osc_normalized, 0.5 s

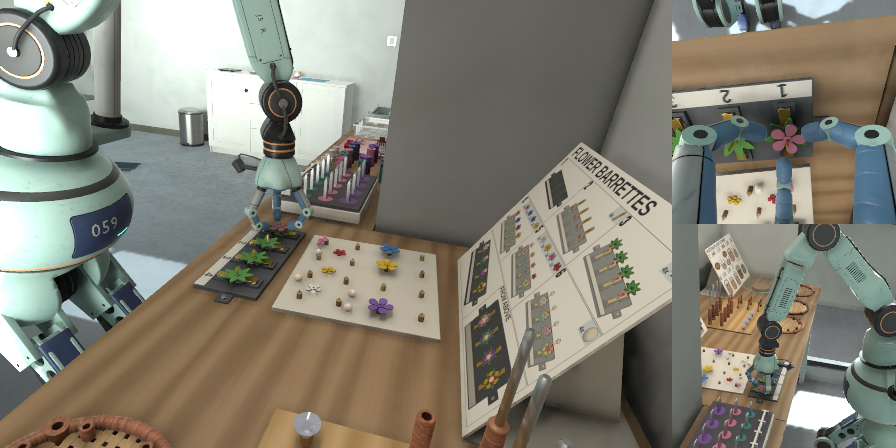R 349 127 29, 1 0 -100, 57 82 1, 42, tips 0 -29 133, 25 15 133, -25 15 133. Base. Camera 626 -591 383, -19 89 -41, 97 25 8

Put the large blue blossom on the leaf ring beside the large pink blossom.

[0.480, 0.013, 0.232, 0.001, -0.004, -0.089, 0.35, 0.000, -0.019, 0.000, 0.008, 0.009, 0.001, -0.008, 0.010, 0.000, 0.000, 0.000, 0.000]
